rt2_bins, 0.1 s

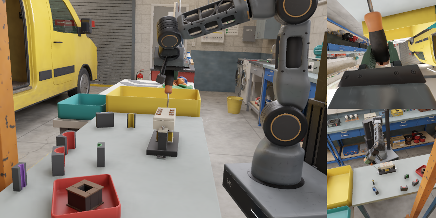R 340 -261 194, -17 -69 -71, 97 -25 0, 33. Base. Camera 535 723 298, -17 -96 -22, -98 17 4

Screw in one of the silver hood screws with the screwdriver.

0 128 133 130 142 123 128 255 128 128 128
